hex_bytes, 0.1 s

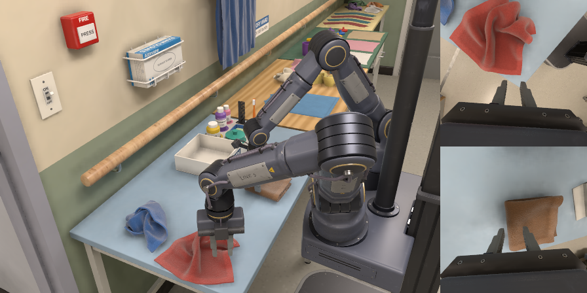R 106 778 1073, 9 98 15, 54 -17 82, 39. L -26 719 712, 0 100 0, 100 0 5, 27. Base. Camera 830, -2 50 86, 100 4 0

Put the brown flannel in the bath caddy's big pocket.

801800842800802815A62800800800800800800C03800800800
